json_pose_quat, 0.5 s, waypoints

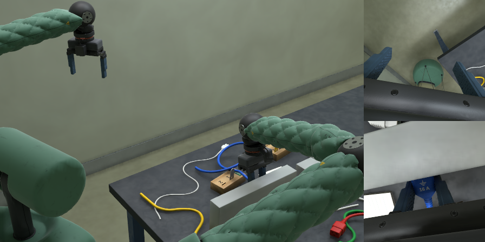R 755 -368 60, -13 -16 -98, -79 61 1, 33. L 866 268 343, 0 0 -100, 0 -100 0, 110. Camera -535 -516 1013, 83 26 -48, 29 -96 -1
{"right": {"position": [0.755, -0.368, 0.060], "rotation": [0.094, 0.438, -0.893, 0.041], "gripper": 0.033}, "left": {"position": [0.866, 0.268, 0.343], "rotation": [0.000, -1.000, 0.000, 0.001], "gripper": 0.110}}

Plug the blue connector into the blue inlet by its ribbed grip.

{"right": {"position": [0.745, -0.379, 0.060], "rotation": [0.099, 0.437, -0.893, 0.044], "gripper": 0.024}, "left": {"position": [0.866, 0.270, 0.343]}}
